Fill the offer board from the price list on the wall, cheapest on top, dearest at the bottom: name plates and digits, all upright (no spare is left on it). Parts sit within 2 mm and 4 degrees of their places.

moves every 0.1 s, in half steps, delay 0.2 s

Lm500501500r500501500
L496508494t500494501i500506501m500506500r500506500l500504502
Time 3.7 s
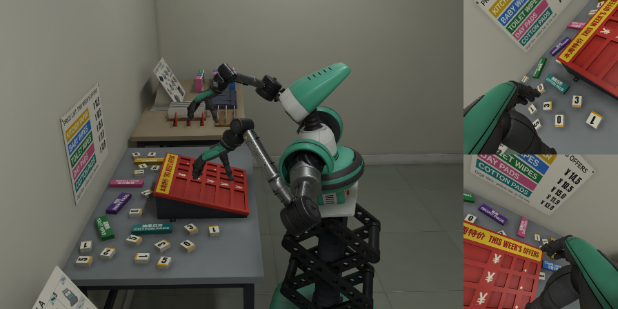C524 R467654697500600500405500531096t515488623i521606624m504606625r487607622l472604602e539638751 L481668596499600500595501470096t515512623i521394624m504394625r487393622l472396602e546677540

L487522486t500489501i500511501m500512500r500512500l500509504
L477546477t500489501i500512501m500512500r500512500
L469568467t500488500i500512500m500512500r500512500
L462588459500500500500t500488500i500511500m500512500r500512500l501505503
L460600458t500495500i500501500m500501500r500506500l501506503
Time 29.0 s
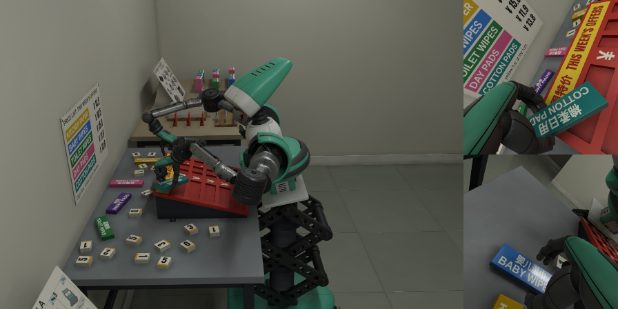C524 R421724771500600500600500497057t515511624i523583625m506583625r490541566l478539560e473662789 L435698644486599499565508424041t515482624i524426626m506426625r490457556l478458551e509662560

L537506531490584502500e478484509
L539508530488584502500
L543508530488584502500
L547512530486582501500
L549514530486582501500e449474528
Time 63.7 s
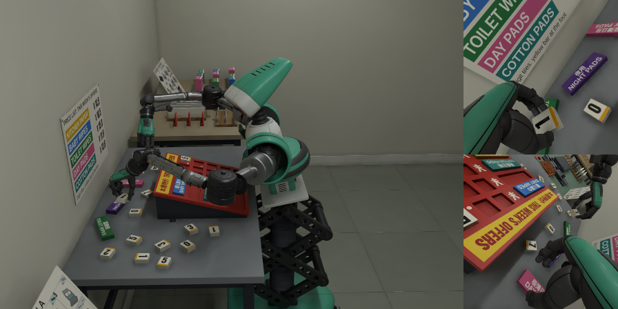C524 R398700731489599501505502400047t515516624i523578626m506578625r490540566l478539559e474658789 L397701634489599499586509449031t515477624i524431626m506431625r490457556l478459551e488665569

R442536606494566496500e517514521 L580482601494548504500
R448538610496568496500 L582492601494548506500
R457538614496570494500 L582500601494548506500t501485496i500508498m500507498
R465540614496570494500 L582504601494548506500t501482496i499509498m500508498
R468540611498568496500 L582506601492548506500t501481496i499510498e461486534
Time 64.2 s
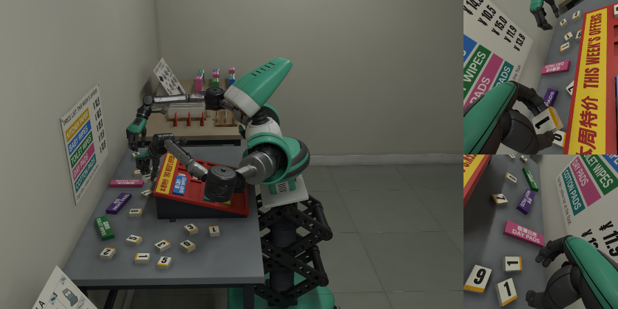C524 R383709760494600501448498415047t515516624i523578626m506578625r490540566l478539559e478663794 L417696659482598499556509418031t515477624i523431625m506430625r490457556l478458551e484664571

R474542605498564496500 L582510601490548506500
R481542585500552496500e506502504 L580514597490546504500
R488540559500538498500 L572520589492542504500t502483496i499509498
R493530530500522500500 L557524570494534504500t502485496i499508498m500507497
R498524512 L540528550496526502500t501486497m500507498
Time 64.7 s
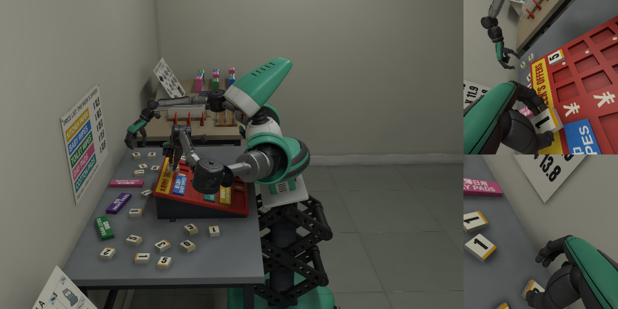C524 R377720786500600500411500455047t515516624i523578626m506578625r490540566l478539559e480665796 L439699686476597499516503401031t515476624i524431625m506430625r490457556l478458551e472661583

R498510500502502500500 L521524527498514502500t501487497i499507498m500506498
L506516512500506502500
L500508502500502500500t501487497
Lt501486497
hold
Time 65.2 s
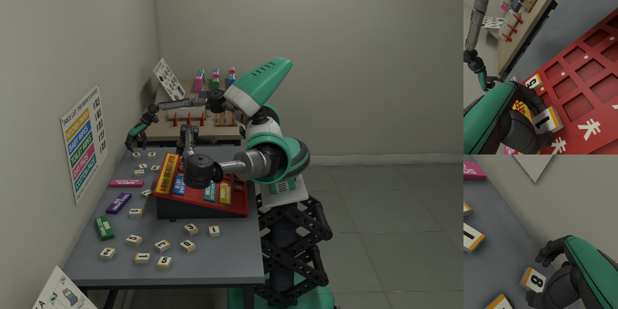C524 R376724789500600500408500462047t515516624i523578626m506578625r490540566l478539559e480666796 L445704696474597500500500400031t515477624i523431625m507430625r490457556l478458551e468662589

hold
L496504502500500502500t501485497i500508499m499507498
L492506504502500504500
L492508506502498504500
L492508504t501486497
L494508504t501487497i499507498m500506498
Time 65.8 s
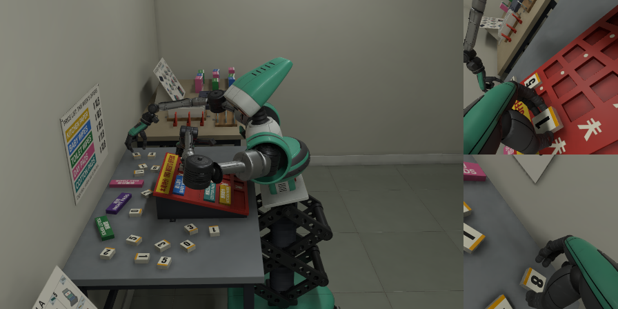C524 R376724789500600500408500461047t515516624i523578626m506578625r490540566l478539559e480666796 L444706696473596500500500400031t515477624i524431626m506430625r490457556l478458551e467663589

L496508504t501488497i499506498
L498508502t501489498m500505499
L498508498e500498502
Lt501485497i499507499m500506498e502494498
hold
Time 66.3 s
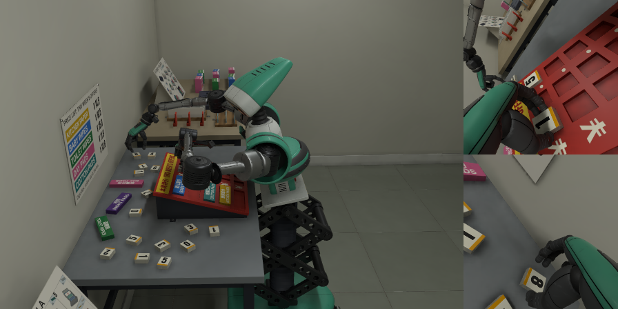C524 R376724789500600500408500461047t515516624i523578626m506578625r490540566l478539559e480666796 L443708697472596500500500400032t515477624i524431625m506431625r490457556l478458551e467663590

L502500500
Lt501486497
R500502502 Lt501490498i499505499m500505499
R490516510 Lt500497500i500502500m500502500
R483530519 Lt500501500i500499500m500499500
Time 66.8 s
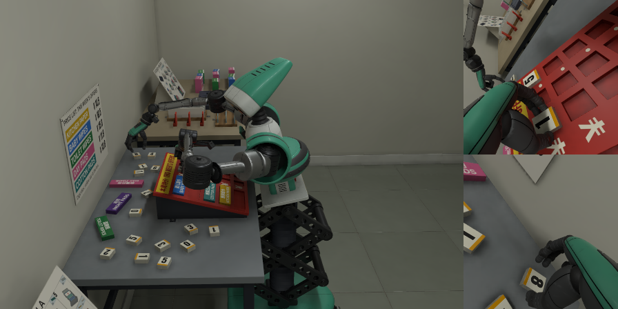C524 R376724789500600500408500461047t515516624i523578626m506578625r490540566l478539559e480666796 L443709697472596500500501400031t515477624i524431626m506431625r490457556l478458551e467663589

R485536517 L500498498t500501500i500499500m500499500
R492534510t500503500i500497500m500497500 Lt500501500i500498500m500498500
R498526504t500505500i500495500m500492500 L502494500t500502500i500497500m500498500
R500516500t500505500i500495500m500493500 L504490500t500504500i500494500m500495500r500501501l500501501
Rt500505500i500495500m500495500 L504486500i500496500m500496500r500503503l501502504
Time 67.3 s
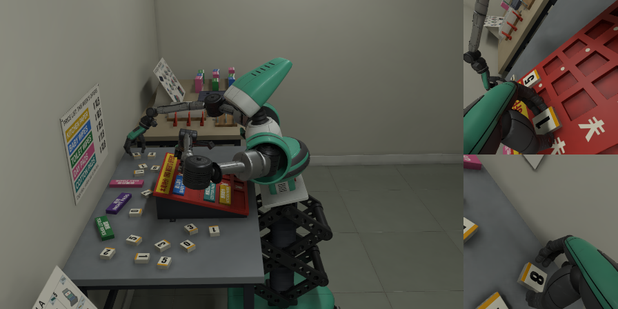C524 R373732792500600500408500461045t515517624i523576626m506577625r490540566l478539559e476671793 L443708697472596500500500400036t515479625i524428626m507428626r490457556l478458551e467663589

Rt500504500i500495500m500496500 L504486500r500502506l500501503
Rt500504500i500495500 L504484500l501502505
Rt500503499i500498499m500499499 L502484496t500501500i500499500m500499500l500500503
Rt501510498i500496499m500496499r500500498l501500499 L495480484500498498500t500502500i500498500m500498500r500500502l500500503
Rt501517496i499493498m500493497r500500497l501500497 L485476471500496496500r500500502l500500502
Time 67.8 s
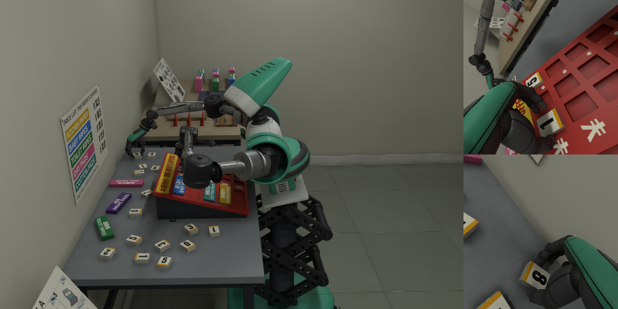C524 R373734792500600500408500461033t515521625i524570626m506570626r490540566l478539559e476672793 L444705696472596500500501400043t515483625i524424626m507424626r490460562l478460556e467661589

R500492500t502518495i499492498m500492497 L466476447502494494500
R500482500t501519496i499490498m499490497r500500497 L451482428502492494500r500500502l501500501
R502468496r500500497l501501498 L438486412502490492500r500500502l501500501
R508458492500496500500t501518496l501501498 L434490405502490490500e538512458
R519448479498488502500m500491497r500500497l500501498 L432492403502488490500e535506467
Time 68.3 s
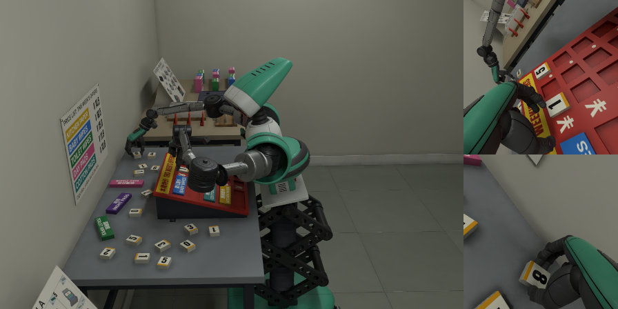C524 R373731792500600500408500461031t515523624i524570625m506569625r490540562l479539556e476670793 L436700684476597500506502400047t515484625i524422626m507422626r490460564l478460558e475664580

R533444465498478504500t502516496i499492498m500492497l500500498e533472527 L430494403502488490500l500501501
R550442446498466506500t501515497m500493498r500501497l500500498e541472532 L430498403502488490500
R561444429498456508500t501514497i499493499l500501498 L432502403500488490500
R569442419498450508500t501513497m500494498 L434510405500488490500
R575448417500448508500i499494499r499501498l500501499 L436522408500488490500
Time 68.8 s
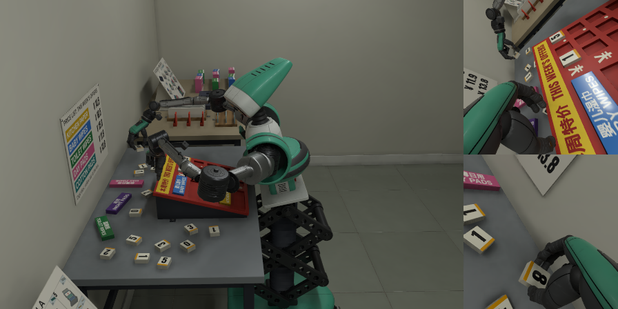C524 R381718783496600499417496444031t515523624i524569625m506569625r491541558l479540553e486664801 L417698658486599501516503401047t515484625i524422626m507422626r490460566l478461560e482666573

R575448415500446508500t501512497l500501499 L439538414500490492500
R575448415500446508500r499501499 L441554418500490492500
R575450415502448508500m499495498r500502499 L443566420500490492500
R575452413502448510500m499494498e514488505 L447570424500490494500e484516511
R575460413502446510500 L453568432498492494500
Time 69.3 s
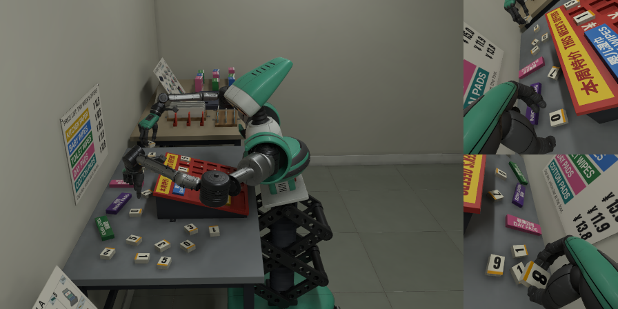C524 R400704760488599497452492413031t515523624i523569626m507569625r490542556l478542551e495663806 L401708634495600501526502403047t515484625i524422626m507422626r490460566l478461560e480672574

R576472411504444510500t501514497i500493498m500493498 L458560440498492496500
R578484409506444510500t501515497 L470548457498494496500
R580494409506444512500 L481534473500496498500
R577500413506448510500e486492493 L492518488
R567504421506452510500e482490489 L498504496
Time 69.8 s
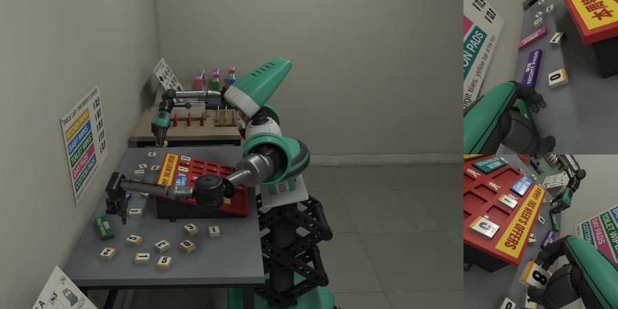C524 R419696737480598494500494400031t515523624i524569625m506569625r490543556l478542551e495662806 L391724619500600500532500405047t515484625i524422626m507422626r490460566l478461560e476676578

R552506440504464508500e484492489
R534508461502476504500e488496492
R517504481500488502500e494498496
R506500496500496500500e498500496
R500500500e500498498
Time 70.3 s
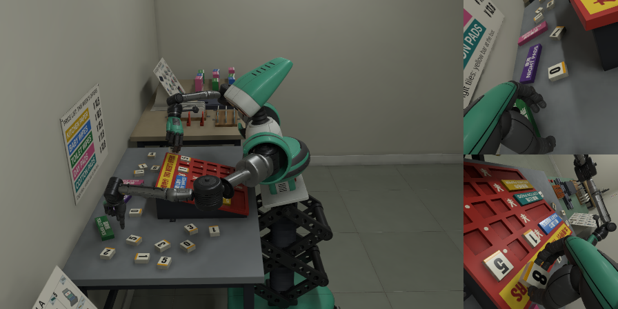C524 R433697721475597492533500406031t515523624i524569625m506569625r490543556l478542551e492660804 L390725617500600500533500406047t515484625i524422626m507422626r490460566l478461560e476676578

hold
hold
B500500499
B495504492
B487512478
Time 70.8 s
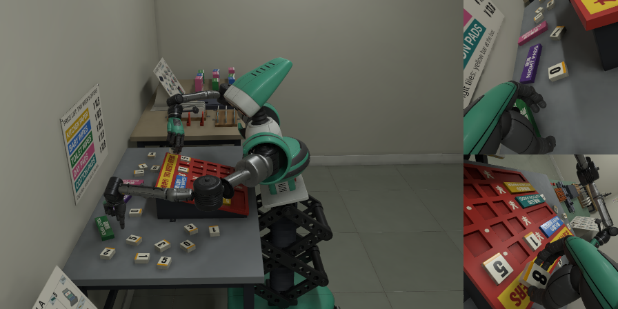C524 R433697721476597491534500406031t515523624i524569625m506569625r490543556l478542551e492659804 L390725618500600500533500406047t515484625i524422626m507422626r490460566l478461560e476676578

B478521462
B472528450
B467533441
B465535437
R500500500 B465535437
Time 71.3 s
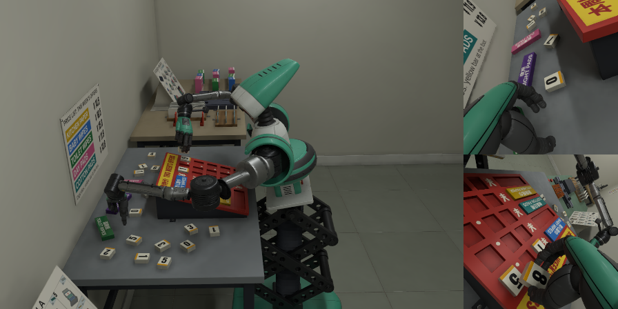C524 R448697724475597494522500402031t515523624i524569625m506569625r490543556l478542551e521659798 L392725627500600500521500402047t515484625i524422626m507422626r490460566l478461560e472676577

B468532442
B473527452
B480519465
B489510481
hold
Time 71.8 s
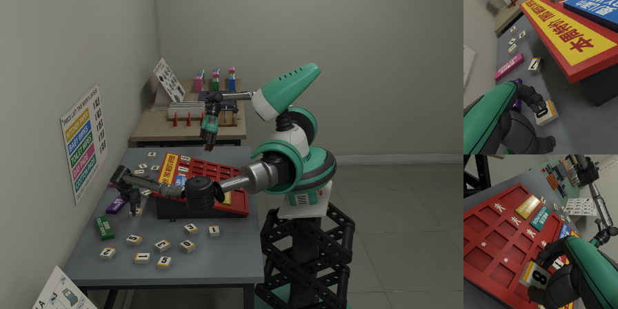C524 R474697725474597500501500400031t515523624i524569625m506569625r490543556l478542551e558659785 L400725642500600500501500400047t515484625i524422626m507422626r490460566l478461560e468676577

hold
hold
hold
hold
R502490498e496518502 L502490500e502514502
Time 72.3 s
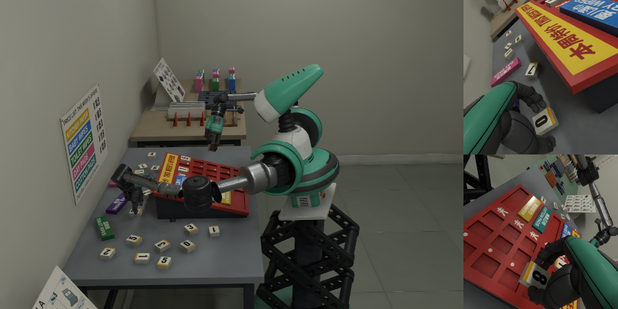C524 R476698726474597500499500400031t515523624i524569625m506569625r490543556l478542551e560660784 L400725644500600500498500400047t515484625i524422626m507422626r490460566l478461560e467676577

R502476500e490538502 L500474502500500502500e506528510
R502460502500500502500e486540497 L500458502e511526522
R502452500e484532491 L502452500e511514534
R502460500t502515497e483528485 L504460498e512506540
R498476500498500498500e479538481 L500478500e510512540
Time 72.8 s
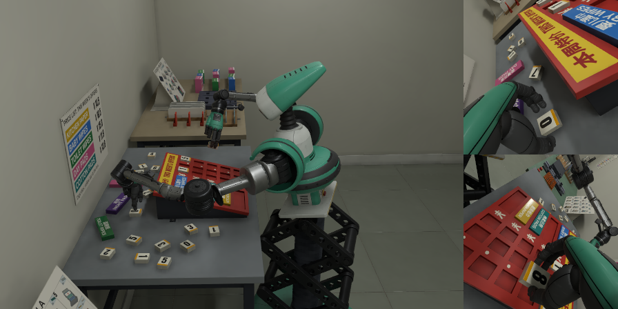C524 R476691726473596501500501400031t515523624i524569625m506569625r490543556l478542551e557667783 L400718644499600501499500400047t515484625i524422626m507422626r490460566l478461560e469681581

R496494502e479548483 L498498502500500498500e505522534
R496506502e486538491 L498508502e501520518
hold
hold
hold
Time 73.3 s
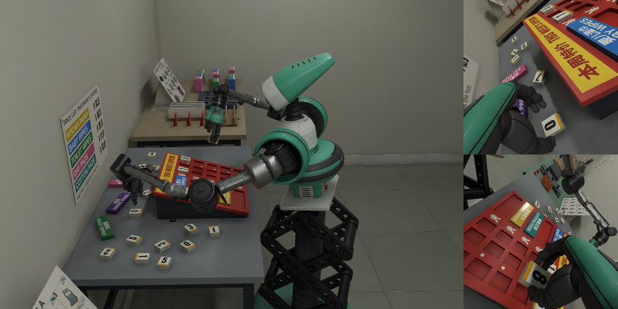C524 R476687726474597500500500400031t516523624i524569625m506569625r490543556l478542551e554675780 L400715644500600501499501400047t515484625i524422626m507422626r490460566l478461560e471684587

R504518500 L502508502
R502542504 L500524504
R502572506500502500500 L498536506498500500500
R504590506 L498536506
R502588506 L500528504
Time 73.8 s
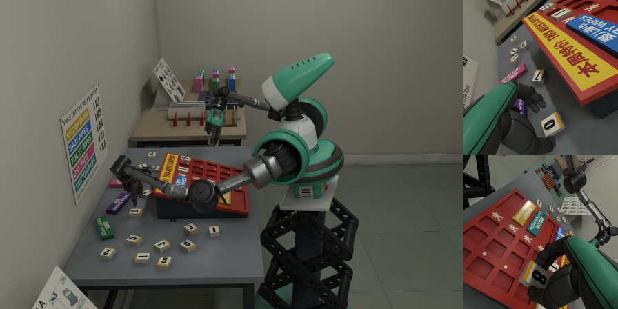C524 R476693726474597500500500400031t516523624i524569625m506569625r490543556l478542551e557678780 L400718644500600500499500400047t515484625i524422626m507422626r490460566l478461560e471686588

R500574504 L500520500
R498550502
R496528502
R498512500 L500498500
hold
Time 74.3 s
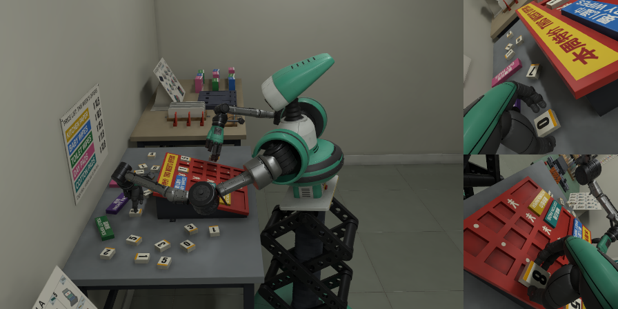C524 R476712728474597500499500400031t516523624i524569625m506569625r490543556l478542551e561683780 L400724645500600500499500400047t515484625i524422626m507422626r490460566l478461560e471687589

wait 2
R500498500
hold
R500496500
L500498502
hold
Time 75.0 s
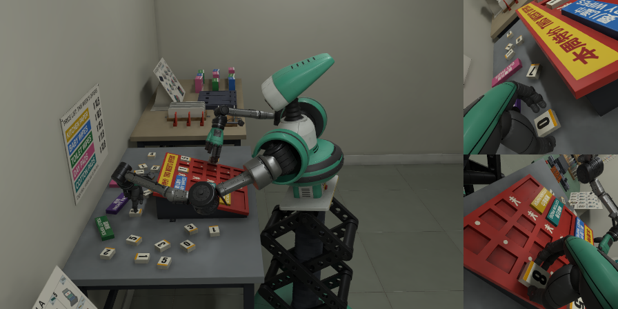C524 R476713728474597500499500400031t516523624i524569625m506569625r490543556l478542551e561683780 L400724645500600500499500400047t515484625i524422626m507422626r490460566l478461560e471687589

hold
hold
R500510494502496500500
R500520488504492498500
R498518488
R494510492
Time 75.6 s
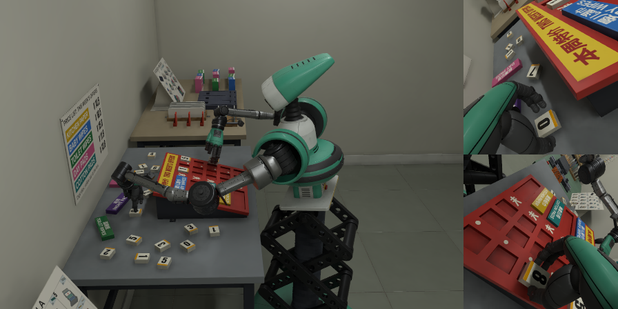C524 R476715726475597501502501400031t516523624i524569625m506569625r490543556l478542551e560684779 L400724645500600500499500400047t515484625i524422626m507422626r490460566l478461560e471687589

R494508496
R494508496
R498508498
R500508500
hold
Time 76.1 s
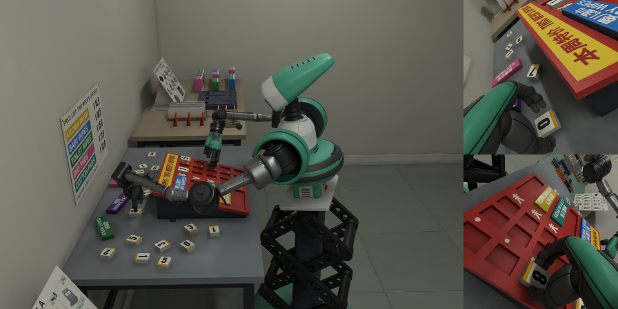C524 R474718725475597501503502400031t516523624i524569625m506569625r490543556l478542551e558685778 L400724645500600500499500400047t515484625i524422626m507422626r490460566l478461560e471687589

Rt501514497i499493498
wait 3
Rt501515497i499492499
hold
R502500500
hold
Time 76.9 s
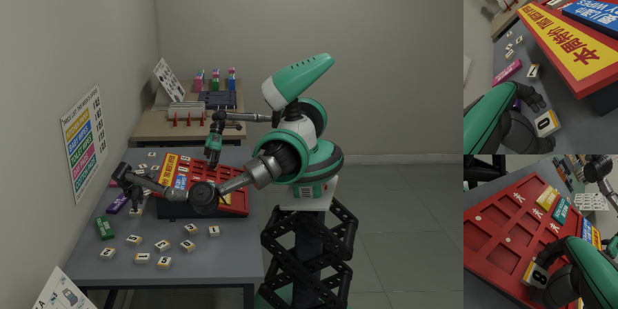C524 R474718725475597501503502400031t515523624i524569626m506569625r490543556l478542551e558685778 L400724645500600500499500400047t515484625i524422626m507422626r490460566l478461560e471687589

hold
Rt501507499i499496499m500497499 L490510508500502500500
R500500502t501500500i500501500m500500501 L481522515
R500500502t500499500m500501500 L483530515
Rt500499500i500502500m500502500 L492528508t500497500i500504500m500504500
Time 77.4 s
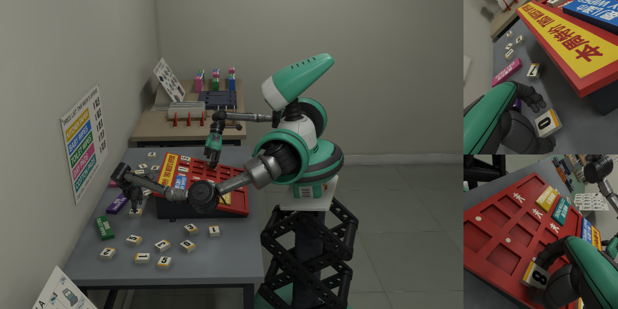C524 R475718725475597501502502400032t515522625i523570626m506569625r490543556l478542551e558685778 L398726647500600500498500400047t515484625i524422626m507422626r490460566l478461560e470686593

R502496500t500498500i500502500m500502500 L498522502t500494500i500506500m500506500
R504492500t500497500i500503500m500503500 L500514500i500507500
R504486500t500496500i500505500m500504500r500498504l500498502 L500506500t500495500i500507500m500506500
R504484500t500497500i500503500r500499503l501497503 Lt500495500m500505500
R502482500t500499500r500498507l501498506 Lt500499499m500501499
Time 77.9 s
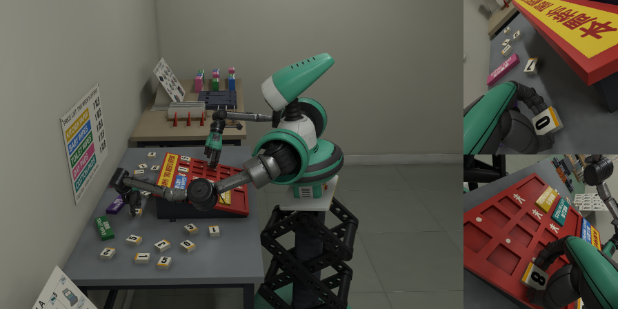C524 R475717726475597501503502400040t515519625i523574626m506573626r490543556l478541551e559685779 L396731648500600500498500400035t515479625i524429626m507428626r490460566l478461560e470687595

R500480502500502500500t500499500i500501500m500502500r500500504l500500504e500486504 L500500498t501492498i499504498m499503498r500500499l501500499
R490472504498510500500t500498500i500502500m500503500r500500504l500500503 Lt501485497i499507498m499505498r500500497l501500497
R474466509496518498500r500500502l500500502 L502498500t501482496i499508498m500507498
R445462516492534494500r500500502 L502492500t501482496i499509498m500507498r500500497
R419462525488550490500l500500502 L500482500t502482495i499511497m500509497r500500497l501499497
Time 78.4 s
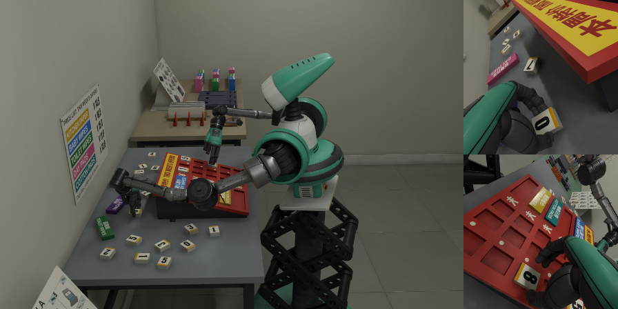C524 R473711727475597501496500400046t515516625i523577626m506578626r490541563l478539557e557682779 L397731648500600500498500400031t515477624i524431626m506430625r490460563l479461557e470687595

R405466530486562491500r500499501 L500466502t502483496
R401470534486570489500r500499501 L506450506r500500497
R413474537488576488500r500499501 L518428511500500502500m499508498r500499497l500500498
R429478539490578488500 L529412519t502484496i498509498l500500498
R451486538492580490500r500500501l501500500e492480502 L541402526500500502500r500499497l500500498
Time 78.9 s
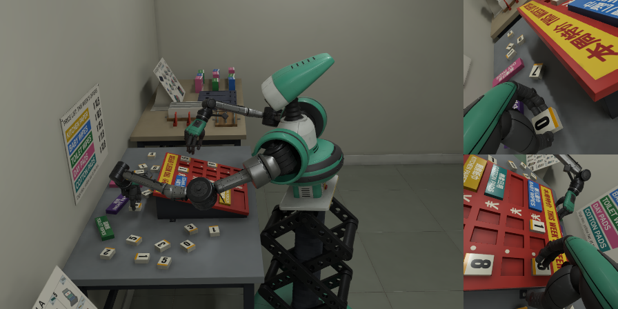C524 R450702735487599501442493419047t515516625i523578626m506578626r490540565l478539559e545680775 L398721649499600500498500400031t515477624i524431625m506431625r490460559l479460554e470685593

R471494537492580490500 L553402536500500502500i499509498m500507498r500499498l500499498
R489510536494576490500 L568416545500500504500t501485497e503492476
R501530534498570490500 L578436553500500504500
R507558526500554492500 L590464560500500504500r500499499l500499499
R509578518500538494500 L599484566502500504500t501485497i499508498m500506498
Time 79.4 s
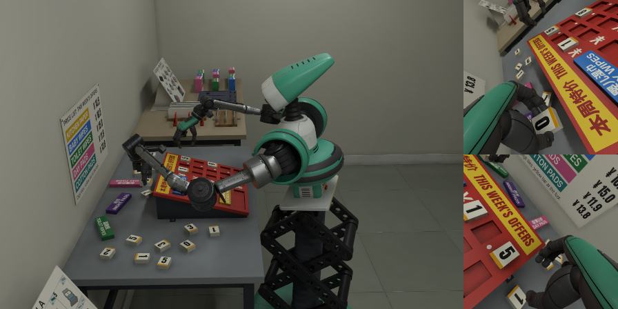C524 R443704745497600500403497476047t515516625i523578626m506578626r490540566l479539559e545678776 L413698659495600499498499400031t515477624i524431625m506431625r490459557l478459551e470683587

R506584510500522496500 L605500570502500506500t501486497r500498499
R504574504 L607506572500500506500
R502552502502502500500 L607514570500500506500t501487497
R500530500 L607520570502500506500
R500512500 L605524570502500506500m500505498
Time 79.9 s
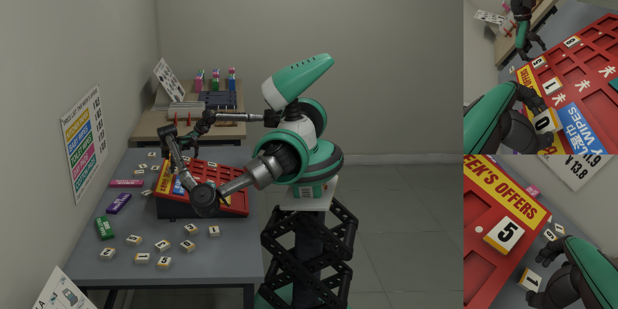C524 R445722747500600500400500495047t515516625i523578626m506578626r490540566l479539559e549684776 L440698678489599499499499400031t515477624i524432625m507431625r490457556l478458551e473689587

L605526570500500506500
L605526568500500506500
L605526568500502506500t501485497m499506499
L605528568500502506500
L605528570500500506500
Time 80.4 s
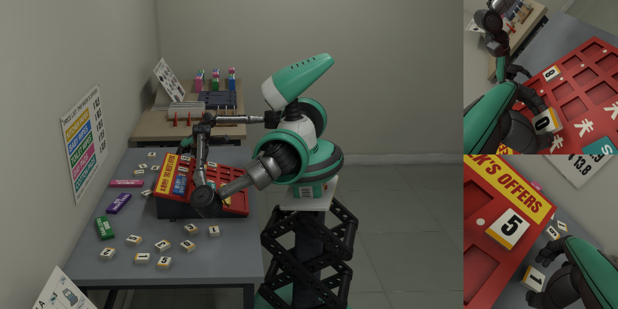C524 R445724747500600501400500495047t515516625i523578626m506578626r490540566l479539559e549684776 L468705696483599500499499400031t515478624i524432625m507431625r490457556l478458551e473695597

L605526568502500506500m500506498
L605526568502500508500t502486497
L603528566500500508500
L594530560500500506500e521506581
L572530549502500504500t501487497m500505498
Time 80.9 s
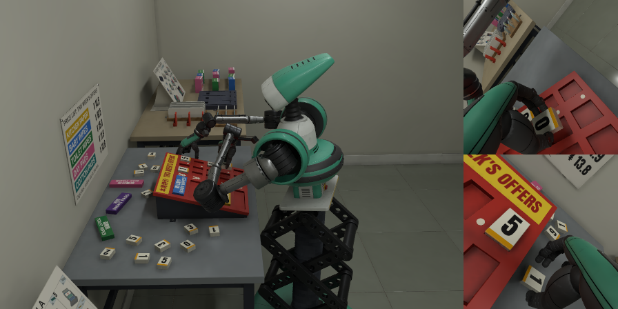C524 R445724747500600501400500495047t515516625i523578626m506578626r490540566l479539559e549684776 L495713715477597500499499400031t515478624i524432625m506431625r490457556l478458551e476700619

L549530534502500504500
R500500498 L525526517
L508518508
L502510502t501485497
Lm500506498
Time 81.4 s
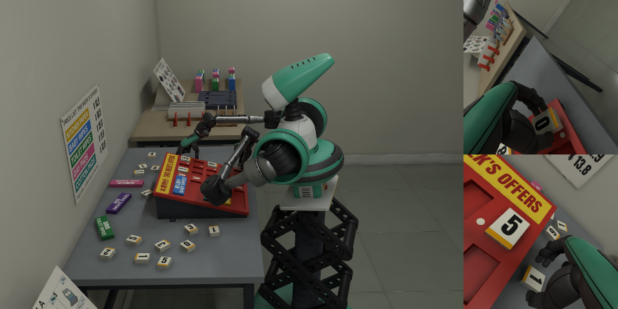C524 R445724747500600501400500495047t515516625i523578626m506578626r490540566l479539559e549684776 L507720723474597500499500400031t515478624i524432625m507431625r490457556l478458551e480702629

hold
hold
L490506506502496500500m499506498
L482514511502494500500
L484514511
L490510506500498500500
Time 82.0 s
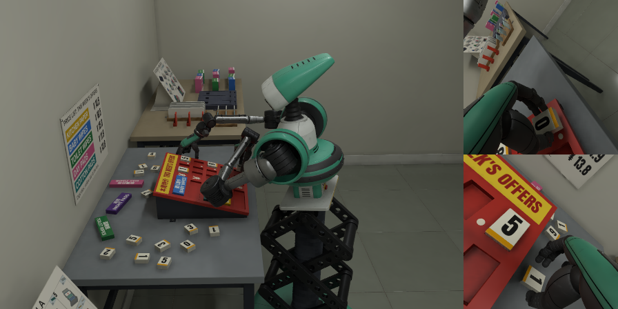C524 R445724747500600501400500495047t515516625i523578626m506578626r490540566l479539559e549684775 L506722724474597501501501400031t515477624i524432625m507431625r490457556l478458551e481703628

L494508504
L496508502
L496508500
L498508498
hold
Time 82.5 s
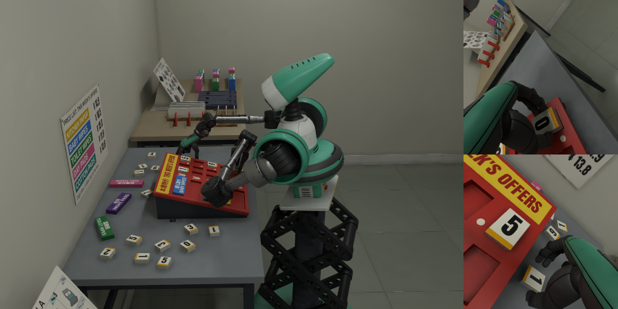C524 R445724747500600501400500495047t515516625i523578626m506578626r490540566l479539559e549684776 L503724725474597500502501400031t515477624i524432625m506431625r490457556l478458551e481703628

hold
L500500500
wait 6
R490516510500504500500 L500500498t501492498i499504499m500503499
R483534521500506500500 Lt501500500i500501500m500501500
R485540517 L500500498t500501500i500499500m500499500
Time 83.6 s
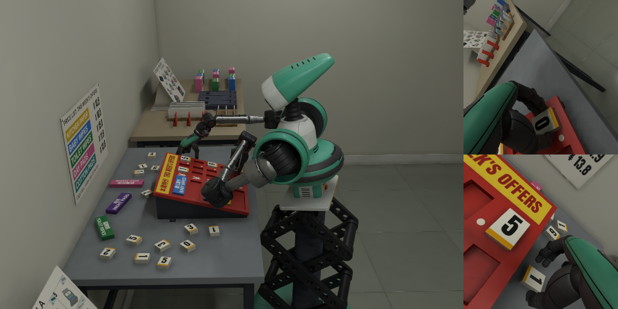C524 R445724747500600501400500495047t515516625i523578626m506578626r490540566l479539559e548684775 L503725725474597500502501400031t515477624i524432625m506431625r490457556l478458551e481703627

R492534508500502500500t500503500i500497500m500497500 L500498498t500502500i500498500m500499500
R498526502t500505500i500494500m500494500 L502496498t500502500i500498500m500498500
R500516500t500505500e502500502 L504492498t500503500i500498500m500497500
Rt500505500i500494500m500494500 L504486498t500503500i500495500m500495500r500502504l500501503
R500502500t500505500i500495500m500495500 L504484500i500496500m500496500
